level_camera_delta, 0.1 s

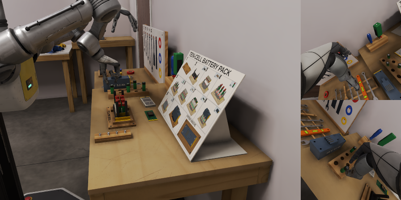R -208 355 1195, 0 100 0, 85 0 53, 14, tips 15 29 134, 16 72 135, 7 47 80, -11 43 71. L -151 122 1404, 0 100 0, -98 0 -21, 104, tips 9 10 133, 25 -112 135, 6 -113 135, -11 -113 131. Base. Camera 448, -1 36 93, 100 2 0

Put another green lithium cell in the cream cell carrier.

R500504500500500500501t500500500i500500500m500500500r500500500 L500500501500500500500 B500500500
